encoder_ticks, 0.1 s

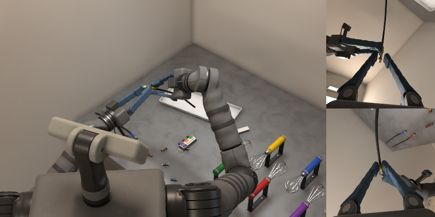R joints 44 26 -15 101 -146 97 83, 662 -140 273, 53 65 -55, -77 9 -64, 9. L joints 32 11 -40 100 36 -21 26, 645 -102 282, 68 -72 15, 72 60 -36, 20. Camera -781 -170 1515, 73 0 -68, -3 -100 -4
2544,2341,1877,3194,389,3146,2995,9,2410,2174,1596,3190,2460,1815,2348,20

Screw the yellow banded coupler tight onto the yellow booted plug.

2543,2341,1877,3195,389,3145,2995,0,2424,2186,1593,3200,2483,1776,2367,20
